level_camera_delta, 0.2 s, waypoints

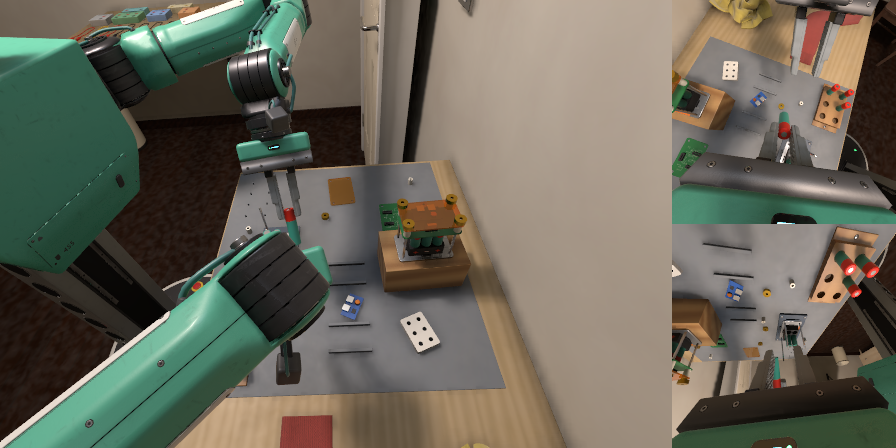R -102 400 256, -17 80 57, -95 1 -31, 28. L -106 385 373, 12 85 -51, -98 1 -21, 17. Base. Camera 592, -5 75 66, 100 7 0

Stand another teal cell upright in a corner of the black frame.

R454505488483496494503 L480505530518506504483 B500500500
